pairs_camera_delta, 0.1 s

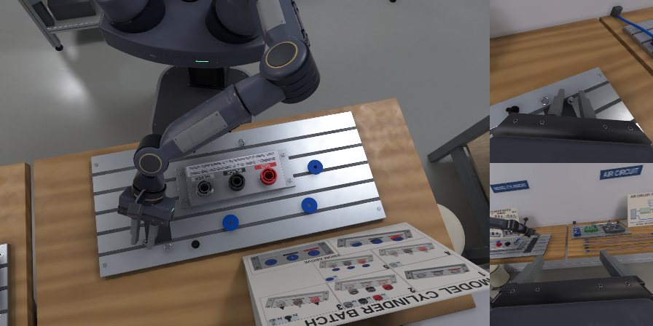R -670 -371 734, 20 98 -1, -98 20 -9, 110. L -232 178 817, -22 87 44, -96 -27 5, 27. Base. Camera 876, 4 -32 -95

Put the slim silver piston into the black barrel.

R: position x=+0 y=+0 z=+0 rotation rx=-0.1 ry=-0.1 rz=+0.0 | L: position x=+0 y=+1 z=+5 rotation rx=+0.1 ry=-0.3 rz=-1.0 grip=-27
